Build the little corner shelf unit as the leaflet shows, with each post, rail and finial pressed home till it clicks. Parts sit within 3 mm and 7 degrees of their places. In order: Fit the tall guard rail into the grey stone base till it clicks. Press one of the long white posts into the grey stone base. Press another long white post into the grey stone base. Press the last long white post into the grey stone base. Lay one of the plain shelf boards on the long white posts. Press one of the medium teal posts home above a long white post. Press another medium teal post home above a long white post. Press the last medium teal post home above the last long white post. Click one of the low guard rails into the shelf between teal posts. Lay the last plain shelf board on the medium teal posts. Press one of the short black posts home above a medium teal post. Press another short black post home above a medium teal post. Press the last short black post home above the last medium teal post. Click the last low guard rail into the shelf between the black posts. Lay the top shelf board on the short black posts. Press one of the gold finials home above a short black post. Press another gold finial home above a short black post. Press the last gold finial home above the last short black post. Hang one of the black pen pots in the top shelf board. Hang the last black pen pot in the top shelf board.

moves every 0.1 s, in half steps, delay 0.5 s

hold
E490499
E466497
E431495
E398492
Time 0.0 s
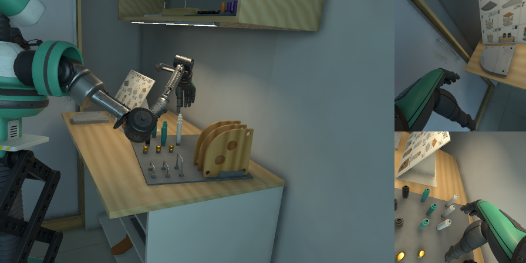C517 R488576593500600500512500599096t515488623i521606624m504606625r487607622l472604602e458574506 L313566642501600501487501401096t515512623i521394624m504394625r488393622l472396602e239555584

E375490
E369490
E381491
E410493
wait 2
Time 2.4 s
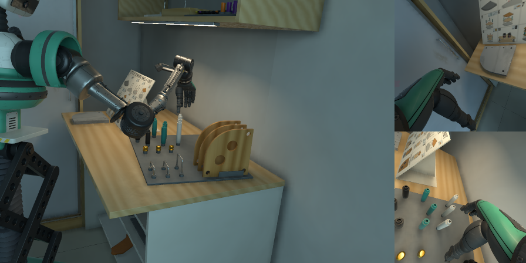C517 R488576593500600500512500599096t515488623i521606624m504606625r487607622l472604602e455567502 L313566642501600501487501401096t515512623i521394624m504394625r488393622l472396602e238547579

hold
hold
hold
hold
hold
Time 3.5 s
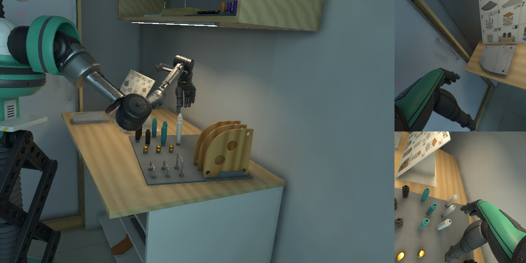C517 R488576593500600500512500599096t515488623i521606624m504606625r487607622l472604602e453563501 L313566642501600501487501401096t515512623i521394624m504394625r488393622l472396602e237542576

L477546508496468500500e567586474
L476542502494474499500e553566475
L482528498494482501500e532538483
L490512499e515514493
hold
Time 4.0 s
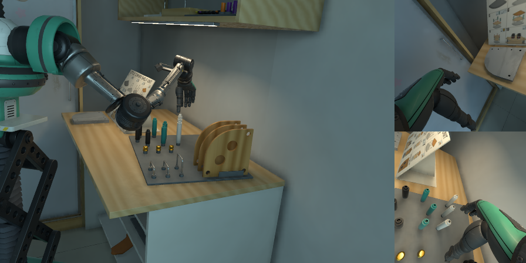C517 R488576593500600500512500599096t515488623i521606624m504606625r487607622l472604602e453563501 L314569647500600504500504400096t515512623i521394624m504394625r488393622l472396602e251560575

hold
hold
R500478500
R500456500
R500446500
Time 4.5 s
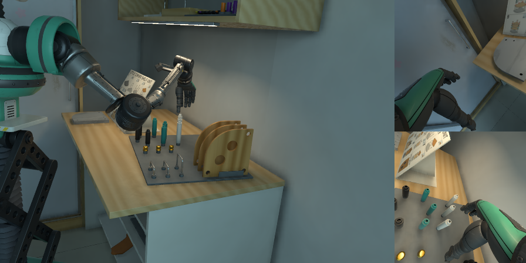C517 R488576593500600500512500599096t515488623i521606624m504606625r487607622l472604602e453563501 L310577647500600500517500401096t515512623i521394624m504394625r488393622l472396602e258569572

R498454500
R498472500
R500488500
hold
hold
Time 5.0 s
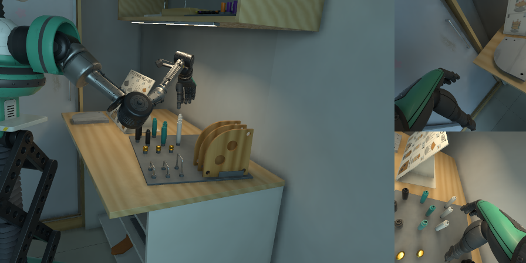C517 R488570593501600500512500599096t515488623i521606624m504606625r487607622l472604602e455560502 L310577647500600500517500401096t515512623i521394624m504394625r488393622l472396602e258569572

B500500498
B500499493
B499498485
L502498498 B498497477
B498497469
B497496461
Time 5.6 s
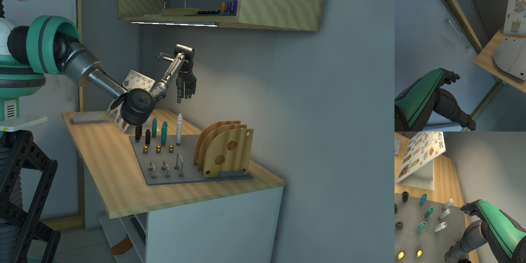C517 R488566593500600500512500599096t515488623i521606624m504606625r487607622l472604602e456559502 L310577647500600500517500401096t515512623i521394624m504394625r488393622l472396602e258569572

B497495453
B496494446
B496494439
B495493433
B495492428
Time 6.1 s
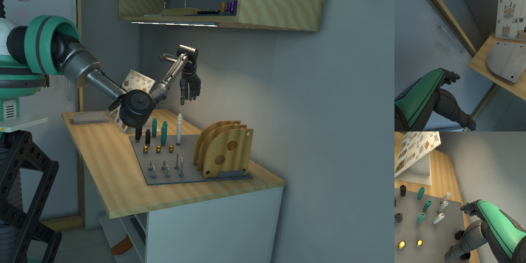C517 R494566581500600500519500598096t515488623i521606624m504606625r487607622l472604602e456559491 L321577648500600500509500400096t515512623i521394624m504394625r488393622l472396602e265569578

R500498498 B494491423
B494491419
B494491415
B494491413
B493491411
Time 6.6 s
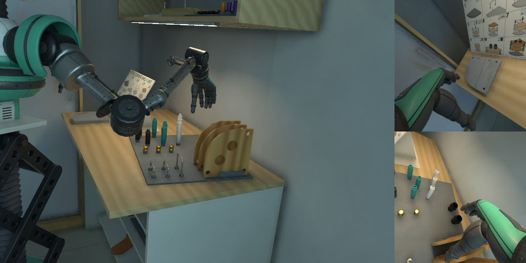C517 R508566545500600500539500592096t515488623i521606624m504606625r487607622l472604602e452559464 L352577646500600500489500401096t515512623i521394624m504394625r488393622l472396602e284569589

B493491410
B493491409
B494490410
B494490412
B494491414
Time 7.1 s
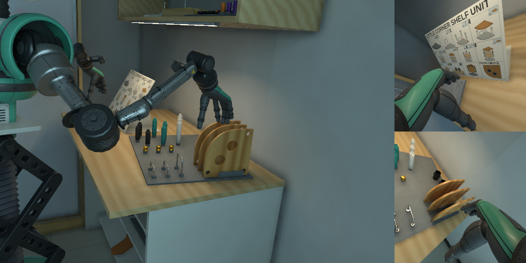C517 R515566491500600500564500577096t515488623i521606624m504606625r487607622l472604602e437559429 L395577633500600500461500408096t515512623i521394624m504394625r488393622l472396602e314569598

B493492416
B494492420
B495492425
B495492430
B495493435
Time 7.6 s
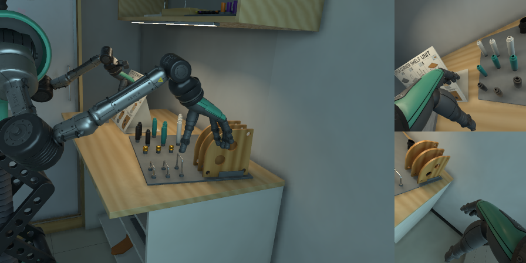C517 R504566433500600500585500553096t515488623i521606624m504606625r487607622l472604602e411559398 L434577605500600500434500425096t515512623i521394624m504394625r488393622l472396602e346569597

B496494442
B497495449
B497495456
B497496463
B498496471
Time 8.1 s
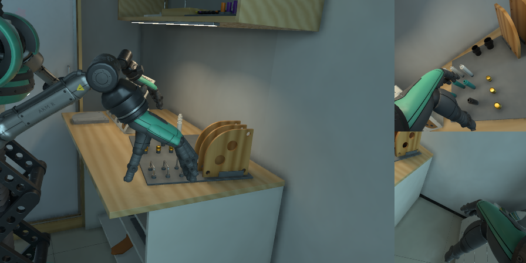C517 R481566389500600500596500529096t515488623i521606624m504606625r487607622l472604602e383559380 L459577573500600500417500445096t515512623i521394624m504394625r488393622l472396602e371569589

B499497479
B499499488
hold
hold
hold
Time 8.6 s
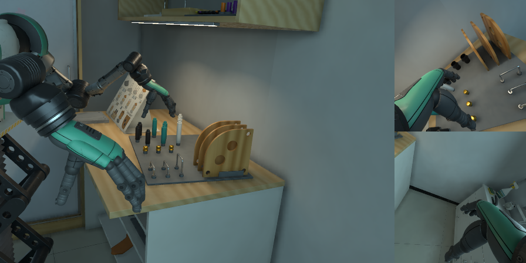C517 R462566366500600500599500513096t515488623i521606624m504606625r487607622l472604602e365559373 L470577551500600500409500459096t515512623i521394624m504394625r488393622l472396602e385569582

hold
hold
E503500
E516501
E538501
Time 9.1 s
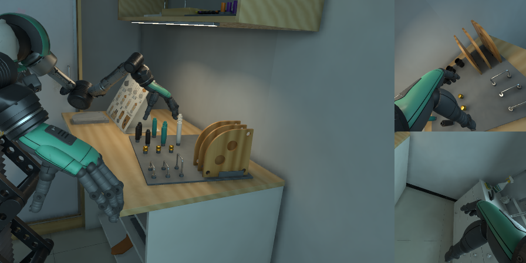C517 R457566362500600500599500510096t515488623i521606624m504606625r487607622l472604602e363559372 L471577547500600500408500462096t515512623i521394624m504394625r488393622l472396602e386569581

E567501
E596502
E623502
E646503
E664503
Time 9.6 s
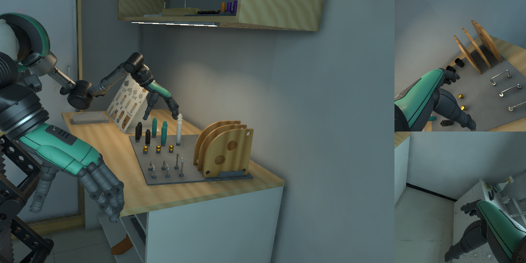C517 R458566362500600500599500510096t515488623i521606624m504606625r487607622l472604602e363559372 L471577547500600500408500462096t515512623i521394624m504394625r488393622l472396602e386569581

E676503
E682503
E682503
E676503
E664503
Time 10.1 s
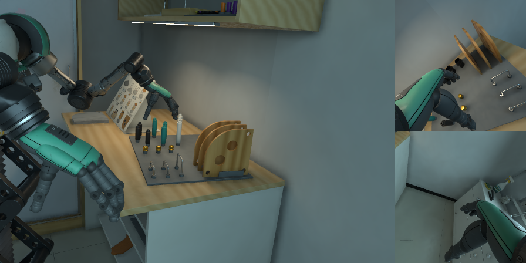C517 R458566362500600500599500510096t515488623i521606624m504606625r487607622l472604602e363559372 L471577547500600500408500462096t515512623i521394624m504394625r488393622l472396602e386569581

E646503
E624503
E597502
E567501
hold
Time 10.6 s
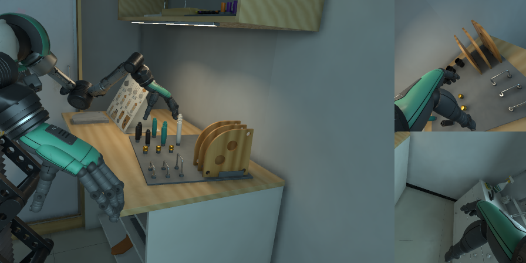C517 R458566362500600500599500510096t515488623i521606624m504606625r487607622l472604602e363559372 L471577547500600500408500462096t515512623i521394624m504394625r488393622l472396602e386569581

hold
hold
hold
hold
hold
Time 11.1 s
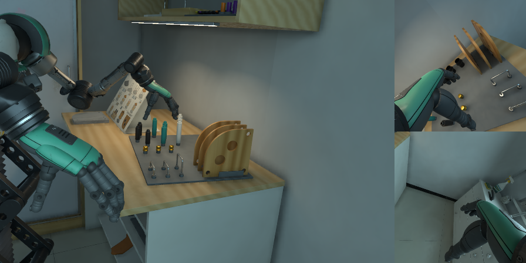C517 R458566362500600500599500510096t515488623i521606624m504606625r487607622l472604602e363559372 L471577547500600500408500462096t515512623i521394624m504394625r488393622l472396602e386569581

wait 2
Li501500500r500505501
Lm501500500r500528499l501515506
Li502500500m502500500r501560477l505546502
Lr502558452l507563477
Lr504533448l506547454
Ll504518458
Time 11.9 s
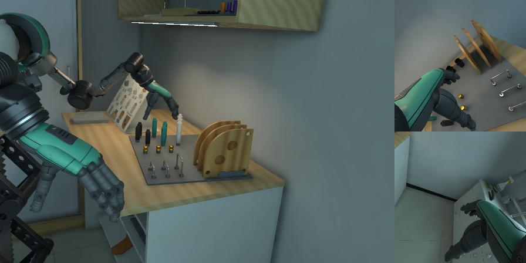C517 R458566362500600500599500510096t515488623i521606624m504606625r487607622l472604602e363559372 L471577547500600500408500462096t515512623i521394624m504394625r488394622l472396602e386569581

Ll500500480
Ll501500496
L501502499t500496501i501507501m500504500r500500499l501500497
L507506493t500490501i501513501m500510500
L515510490500502500500t500489501i500514501m500512500l500499498
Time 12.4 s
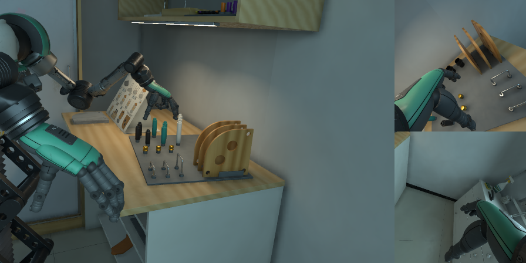C517 R458566362500600500599500510096t515488623i521606624m504606625r487607622l472604602e363559372 L471577547500600500408500462096t515512623i523394624m506394625r490460569l479463567e386569581

L519512486t500487500i500512500m500512500
L519514486500502500500t500488500i500511500m500512500
L518514487t500487500i500511500m500512500
L516514488t500487500i500511500m500512500
L516514488499502499500t500488500i500512500m500512500
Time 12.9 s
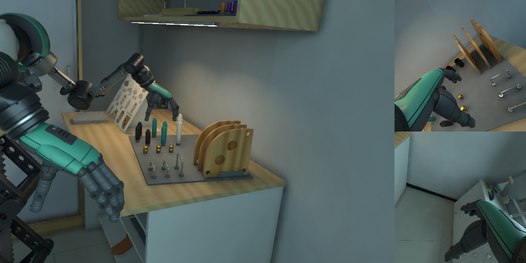C517 R458566362500600500599500510096t515488623i521606624m504606625r487607622l472604602e363559372 L473578546500600500407500462083t515503624i524407626m506403625r490460566l479461560e387569580

L518514487t500490500i500512500m500512500
L518514487500502500500t500491500i500511500m500512500
L516512485500502500500t500491500i500506500m500507500
L516512485t500492500i500504500m500505500
L518512487t500497500m500504500
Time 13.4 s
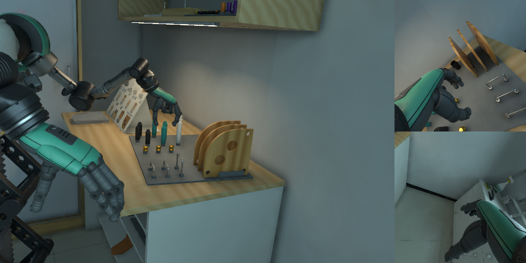C517 R458566362500600500599500510096t515488623i521606624m504606625r487607622l472604602e363559372 L477582543500600500407500463046t515484624i524425626m506422625r490460566l479461560e389570577

L518514487500502500500m500501500
L518514487t500494499i499504499m500504499r500500499l500500499
L518512487t500498500i500500499m500501500r501500500l501500500
L516512488499502499500i500499500
L518514487
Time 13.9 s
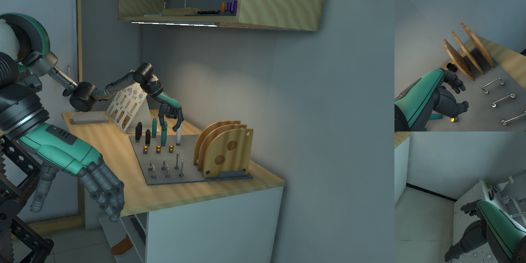C517 R458566362500600500599500510096t515488623i521606624m504606625r487607622l472604602e363559372 L482585539500600500406500465022t515472624i524436626m506434625r490460566l479461560e392570574

L518514487r499500500
L518514487500502500500r499500500
L516512485
L516514488
L513516491
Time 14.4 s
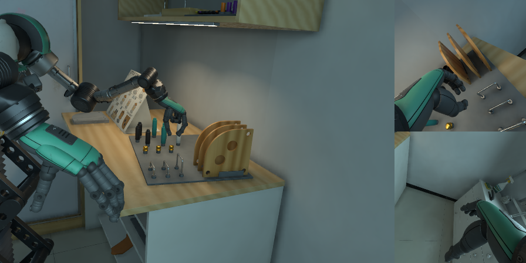C517 R458566362500600500599500510096t515488623i521606624m504606625r487607622l472604602e363559372 L486589536500600500406500467019t515470624i524436625m506436625r491460566l479461560e394569570

L509520492
L504518496
L501512499501502499500
hold
hold
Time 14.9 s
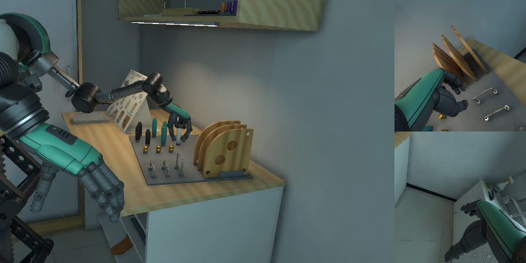C517 R458566362500600500599500510096t515488623i521606624m504606625r487607622l472604602e363559372 L490592532499600500405499468019t515470624i524436626m506436625r490460566l479461560e396569567

hold
L503508489
L506520476499500499500
L508532466
L508538466
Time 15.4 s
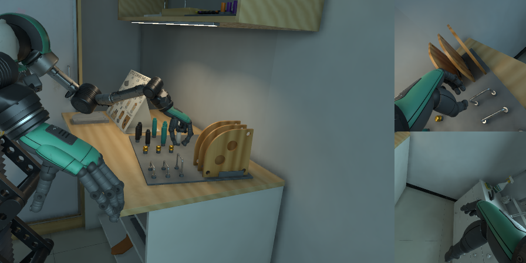C517 R458566362500600500599500510096t515488623i521606624m504606625r487607622l472604602e363559372 L491595532500600500405500469019t515470624i524436626m506436625r490460566l479461560e396569566

L505536479
L502530490499500499500
L500518500
hold
hold
Lt500497500i500503500m500503500
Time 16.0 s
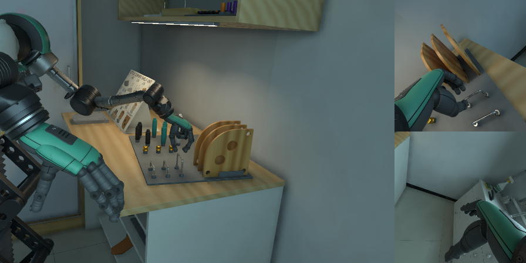C517 R458566362500600500599500510096t515488623i521606624m504606625r487607622l472604602e363559372 L493602525500600500405500469019t515470624i524436626m506436625r490460566l479461560e396571561

Lt500495500i500505500m500505500
Lt500495500i500506500m500505500
Lt500495500i500506500m501505500
Lt500495500i500506500m501505500
Lt500495500i500506500m500505500
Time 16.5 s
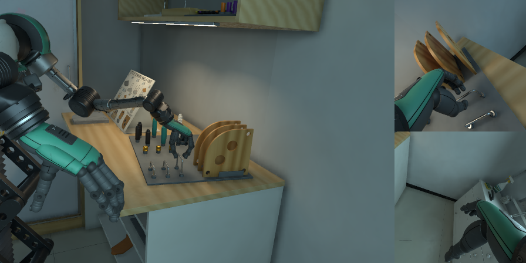C517 R458566362500600500599500510096t515488623i521606624m504606625r487607622l472604602e363559372 L493605525501600499405501469018t515470624i524436626m506437625r490460566l479461560e396571561

Lt500495500i500506500m500506500
Lt500497499i499502499m500502499
Lt501492497i499504498m500502498r500500498l500500498
Lt501488495i498505497m499504497r500500497l500500497
Li499503498m499503498
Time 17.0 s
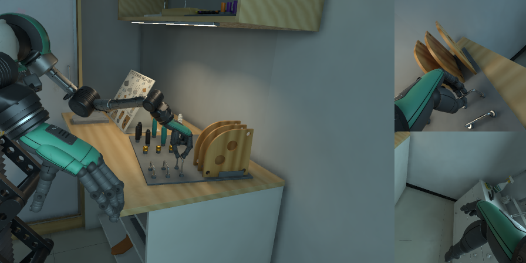C517 R458566362500600500599500510096t515488623i521606624m504606625r487607622l472604602e363559372 L493605525501600499405501469004t515463625i524445626m507444626r490460566l479461560e396571561

Li499502498r500500497l501500497
Lt501489497i500502498r500500497
Li500503498l501499498
Li500503498r500500497l500500498
Lt501489496i499502498m500502499l500500498
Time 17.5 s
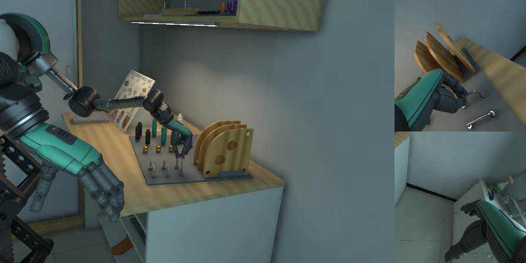C517 R458566362500600500599500510096t515488623i521606624m504606625r487607622l472604602e363559372 L493605525501600499405501468001t515463625i523448626m506447625r490460563l479461557e396571561

L500496500i499502498r500499497l500500498
L500488500i499502497l500499498
L499478501
L497474505t501489497i499504497r500499499l500499499
L492476512
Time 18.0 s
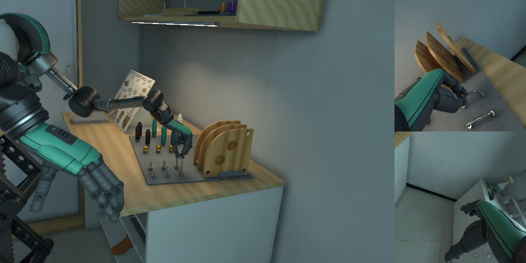C517 R458566362500600500599500510096t515488623i521606624m504606625r487607622l472604602e363559372 L493605525501600499405501468001t515463625i524448626m506447625r490460559l479461554e396571561

L486476520500498500500e494496524
L472472535t501491497i499506498r500499499l500499499
L460462554
L449456572501498501500
L444450582
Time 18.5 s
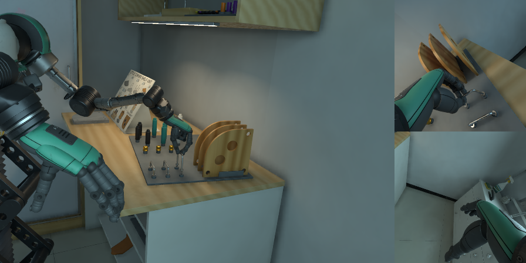C517 R458566362500600500599500510096t515488623i521606624m504606625r487607622l472604602e363559372 L492600526501600499405501468001t515461624i523445625m506445625r490459557l478459552e396571562

L441450584
L440454586499498501500
L438458587
L437464588501496501500
L437470591
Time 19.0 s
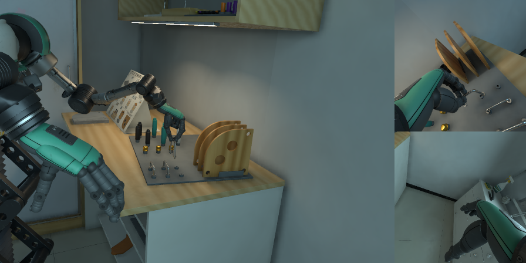C517 R458566362500600500599500510096t515488623i521606624m504606625r487607622l472604602e363559372 L482591540502600500406501467001t515461624i524446625m506445625r490458556l478458551e389571575

L435476593500498503500
L435482593499498501500
L435486593
L436490594501496501500
L436492594
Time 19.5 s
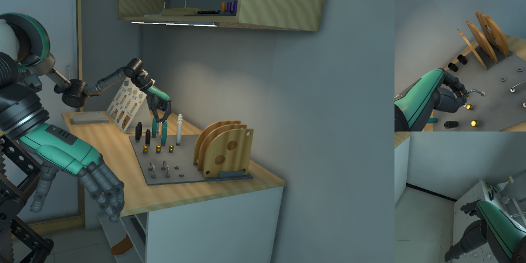C517 R458566362500600500599500510096t515488623i521606624m504606625r487607622l472604602e363559372 L467581563502600500407502464001t515461624i524446625m506445625r490458556l478458551e374569591

L437494591
L438494590500498500500
L439492591
L438492593499496501500
L436494594
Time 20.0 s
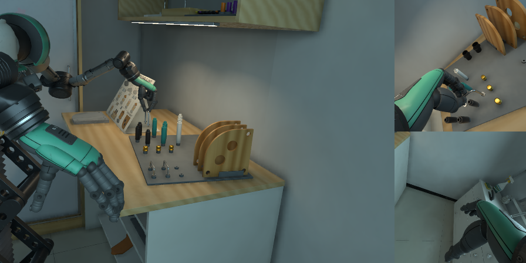C517 R458566362500600500599500510096t515488623i521606624m504606625r487607622l472604602e363559372 L450578587501600500408501462001t515461624i524446625m506445625r490458556l478458551e353563603

L438494596501496501500
L438494596
L438494596501496501500
L436494594
L436494594501496501500
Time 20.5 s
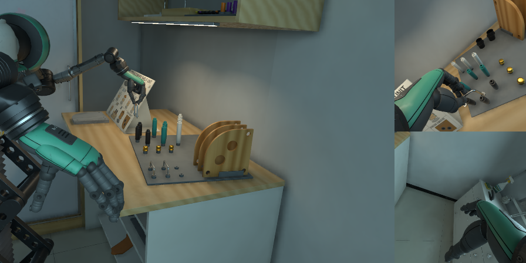C517 R458566362500600500599500510096t515488623i521606624m504606625r487607622l472604602e363559372 L434577610501600499408501460001t515461624i524446625m506445625r490458556l478458551e335564601

L438494596
L438496596500496500500e483490502
L438500596
L436504594501496501500
L436512594501496501500
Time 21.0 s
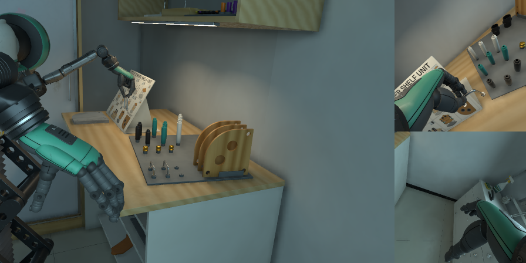C517 R458566362500600500599500510096t515488623i521606624m504606625r487607622l472604602e363559372 L418576634501600499410500457001t515461624i524446625m506445625r490458556l478458551e327566597

L438518593
L439524594503496500500
L439530591
L439536591503496500500
L441538590
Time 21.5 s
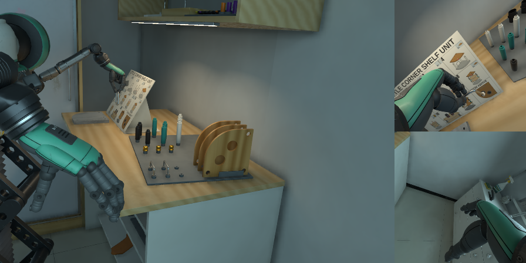C517 R458566362500600500599500510096t515488623i521606624m504606625r487607622l472604602e363559373 L401577658500600499411500455001t515461624i524446625m506445625r490458556l478458551e325564598

L443542586501496501500
L447544582
L460544563503496500500
L477542534
L492532512
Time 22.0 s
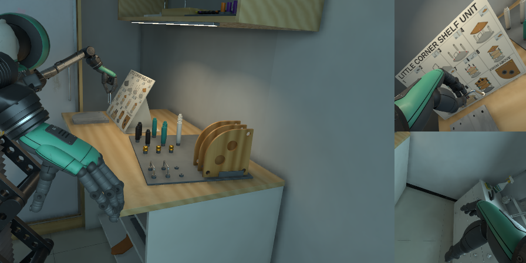C517 R457566362500600500599500510096t515488623i521606624m504606625r487607622l472604602e363559373 L386585680500600499412500453001t515461624i524446625m506445625r490458556l478458551e326560602

L500516503501500501500
hold
hold
L500500500
L499502499
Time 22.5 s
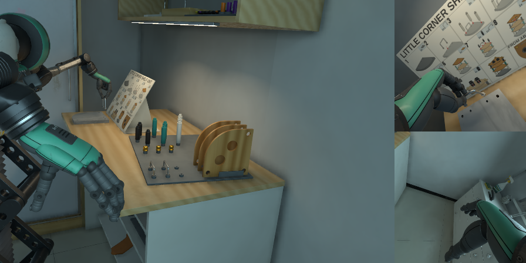C517 R458566362500600500599500510096t515488623i521606624m504606625r487607622l472604602e363559373 L377596693501600499413500451001t515461624i524446625m506445625r490458556l478458551e330556606

L497514500503498503500
L493526501504498507500
L492534500502498509500
L492532500501498507500
L494524500501498504500
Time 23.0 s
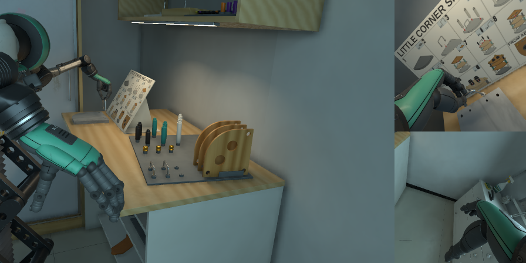C517 R458566362500600500599500510096t515488623i521606624m504606625r487607622l472604602e363559373 L377597693500600499413500452001t515461624i524446625m506445625r490458556l478458551e330556606

L499516501
L500512500
L500510500
hold
hold
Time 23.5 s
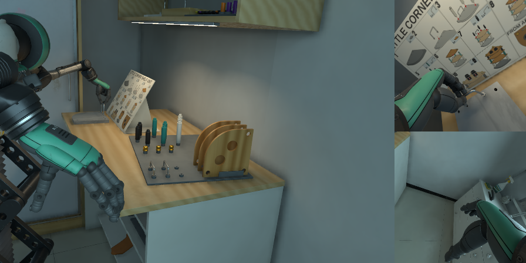C517 R458566362500600500599500510096t515488623i521606624m504606625r487607622l472604602e363559372 L375604693494600501413496450001t515461624i524446625m506445625r490458556l478458551e330558604

L499502499
L499496499
L500492500
L500488500
hold
hold
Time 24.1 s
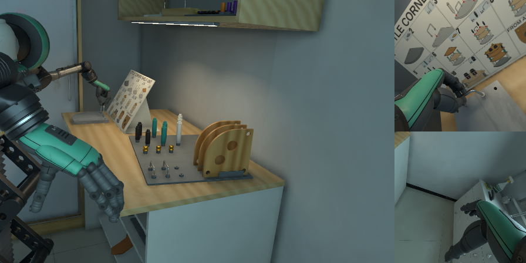C517 R457566362500600500599500510096t515488623i521606624m504606625r487607622l472604602e363559373 L375605693494600502414496450001t514462624i524446625m506445625r490458556l478458551e330558604

L500498500
hold
hold
hold
L500500497504496499500
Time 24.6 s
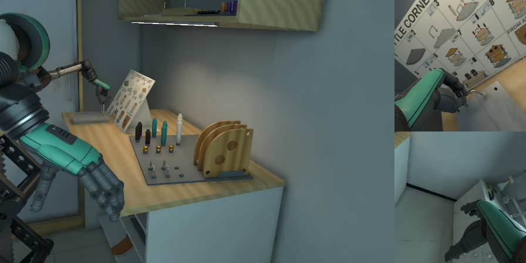C517 R458566362500600500599500510096t515488623i521606624m504606625r487607622l472604602e363559373 L375603693494600502414496450001t515462624i524446625m506445625r490458556l478458551e330558604

L499500496510492496500e478518482
L498504494510492496500
L499508496
L499512499
L500514500
hold
L500504500
